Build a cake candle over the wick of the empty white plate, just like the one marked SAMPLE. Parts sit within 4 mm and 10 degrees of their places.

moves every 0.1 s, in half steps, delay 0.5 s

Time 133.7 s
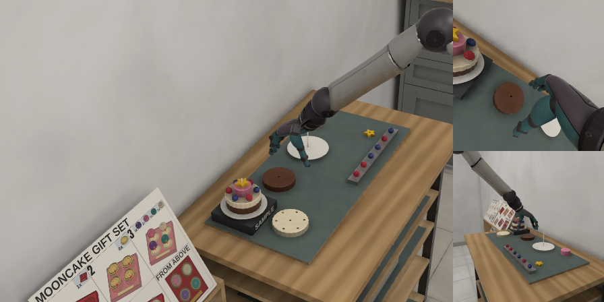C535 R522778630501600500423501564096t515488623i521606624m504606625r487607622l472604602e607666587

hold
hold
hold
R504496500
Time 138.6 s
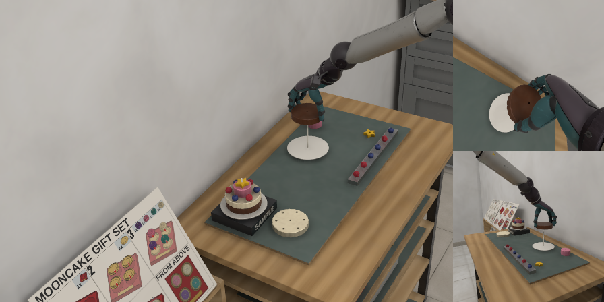C535 R541763666500600500423500564087t515497624i521600625m504599625r487594622l472595607e630665612

R503534499
R504532500
R503532499500500500500
R503536499
R502550501
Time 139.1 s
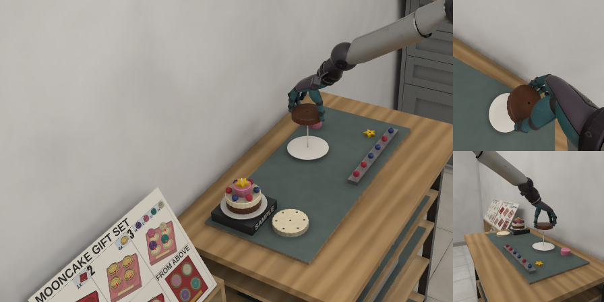C535 R541763666500600500423500564087t515497624i522600625m504599625r488595622l472595607e629665612

R502566501
R503574499
R503576499
R503562499
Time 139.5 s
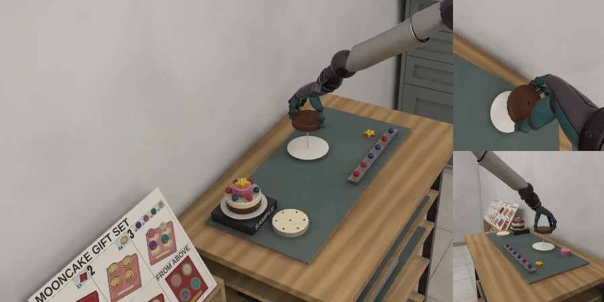C535 R541770666500600500423500564087t515497624i522600625m504599625r488595622l472595607e627668613

R503548499
R503526499
hold
hold
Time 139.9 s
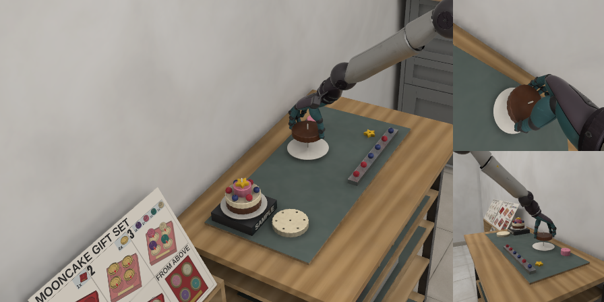C535 R541780666500600500423500564087t515497624i522600625m504599625r488595622l472595607e623673614

hold
Rt500512501i499493501m500496500r500498500
Rt501500500i500499500m500499500r500499500
R503494499t500498500i500502500m500502500r500502500l500502499
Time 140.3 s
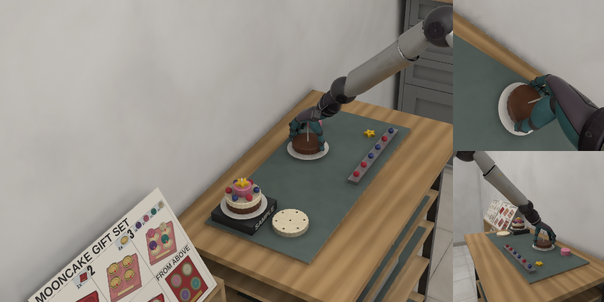C535 R541790666500600500423500564087t515497624i522600625m504599625r488595622l472595607e619678615

Rt500497500i500501501m500504500r500505500l500504498
R503492499t500493499i500506499m500508500r500512500l500508496
R503492499t500493499m500506500
R502486501t500496499i499503499m500503500l500507496
R501478496l500504498
R496464479500506500500
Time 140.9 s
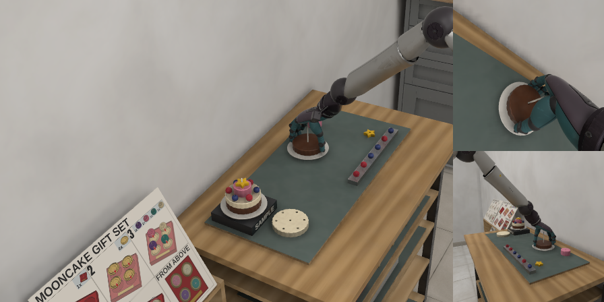C535 R541790666500600500423500564091t515494624i522601625m504600625r487595622l472595607e619678615

R491454453500512500500
R481460417500520500500
R475474391500528500500
R470490376500532500500e416476344
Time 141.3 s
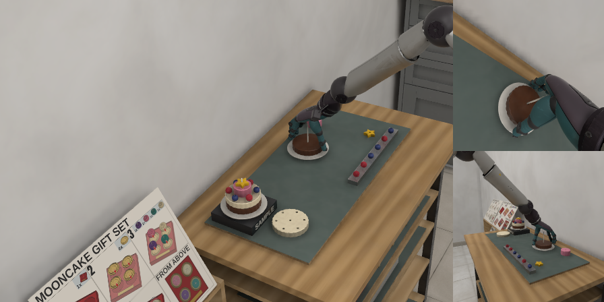C535 R541789666500600500423500564096t515487623i522606624m504607625r487606622l472602604e619677615

R469494373500534500500
R471498374501534498500
R471498374501534498500
R470500371501534498500
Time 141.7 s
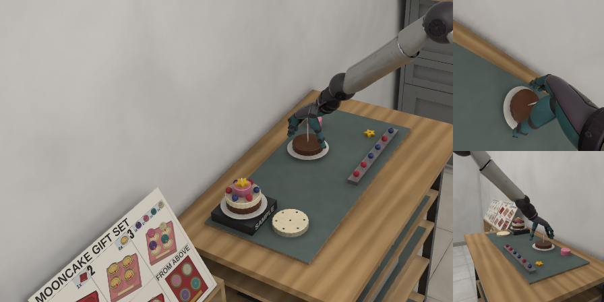C535 R540782660500600500427500568096t515487623i521606624m504607625r487607622l472604602e616671606

R471502372500534500500
R470502371500534500500
R471500372500534500500
R470502371501534498500
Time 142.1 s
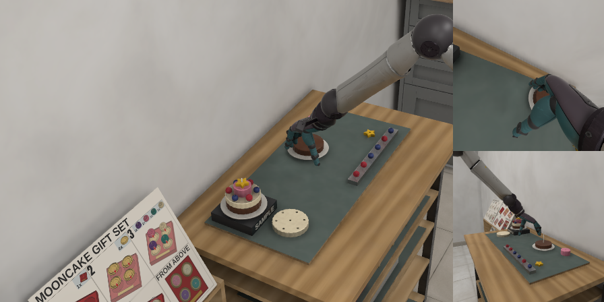C535 R534781638500600499442500581096t515487623i521606624m504607625r487607622l472604602e603668578

R471502372500534500500
R471508379500532500500
R474514388500528500500
R480526415500522500500
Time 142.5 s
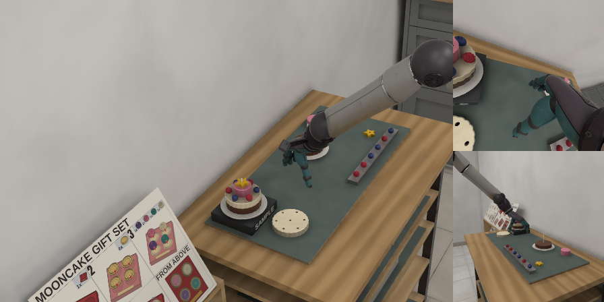C535 R528782616500600499460500592096t515487623i521606624m504607625r487607622l472604602e597671554

R488532444500514500500
R496526473
hold
R503502497500500500500
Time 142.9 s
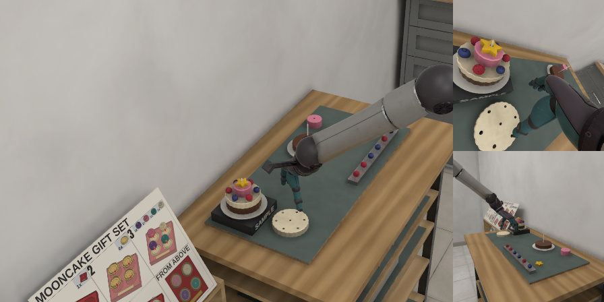C535 R523782593500600500479500598096t515487623i521606624m504607625r487607622l472604602e596676538

hold
hold
R502504501
R500512500
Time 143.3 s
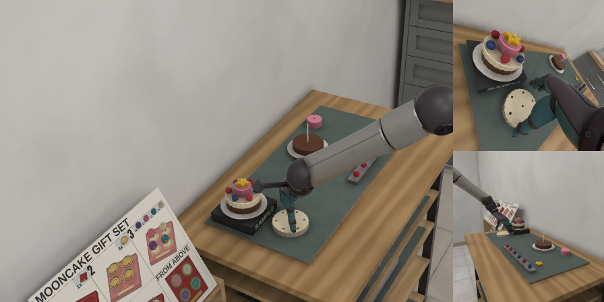C535 R520787582500600500490500599096t515487623i521606624m504607625r487607622l472604602e594683532

R500520500
R502524501
R504518500
R503510499t500510501i500495501m500495500r500495500l500496502
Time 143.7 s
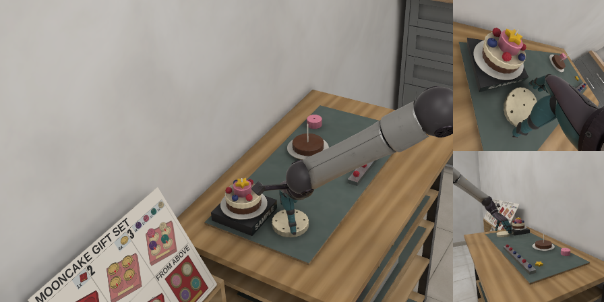C535 R520788581500600500490500600096t515487623i521606624m504607625r487607622l472604602e594684532

R503502499
R502502501t500509501i500493501m500495500r500496500l500496502
Rt500501500m500495500r500496500l500495502
Ri500499500m500495500r500496500l500495502
